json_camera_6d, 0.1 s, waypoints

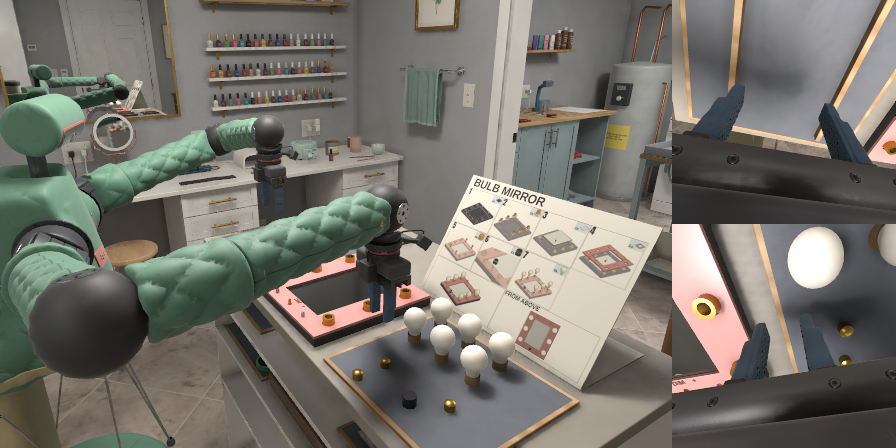R 88 167 926, 2 93 35, 53 29 -80, 32. L -181 -54 1364, 2 94 35, 53 29 -80, 78. Base. Camera 552, -2 -94 -35
{"right": {"position": [0.088, 0.167, 0.926], "rotation": [0.848, -0.200, 0.490, 0.529, 0.293, -0.796], "gripper": 0.032}, "left": {"position": [-0.181, -0.054, 1.364], "rotation": [0.850, -0.196, 0.489, 0.527, 0.285, -0.801], "gripper": 0.078}, "base": [0.000, 0.000, 0.000]}

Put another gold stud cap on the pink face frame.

{"right": {"position": [0.088, 0.185, 0.879], "rotation": [0.852, -0.195, 0.486, 0.523, 0.294, -0.800], "gripper": 0.034}, "left": {"position": [-0.181, -0.055, 1.363], "rotation": [0.849, -0.197, 0.491, 0.528, 0.286, -0.799], "gripper": 0.078}, "base": [0.000, 0.000, 0.000]}
